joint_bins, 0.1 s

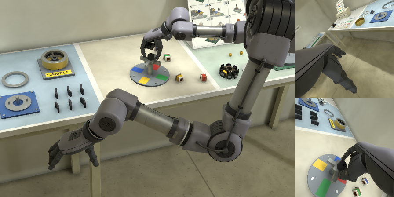R joints -19 19 109 1 -55 29, 384 -389 103, 1 -1 -100, 96 -30 1, 24, tips 15 19 125, 23 73 126, 5 44 74, -11 40 66, -27 37 59. L joints 7 14 103 13 -73 3, 518 346 188, 0 0 -100, -100 0 0, 96, tips 15 12 123, 26 -105 124, 5 -106 125, -16 -106 122, -40 -102 103. Torso joints 658. Base. Camera 248 1218 1131, 7 -78 -62, -99 -13 5

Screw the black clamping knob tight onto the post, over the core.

128 128 128 128 128 128 57 128 130 128 128 126 128 128 128 128 128 128 128 128 128 128 128 128 128 128 128 128 255 128 128 128 128 128 128 128 128 128 128 128 128 128 128 128 128 128 128 128
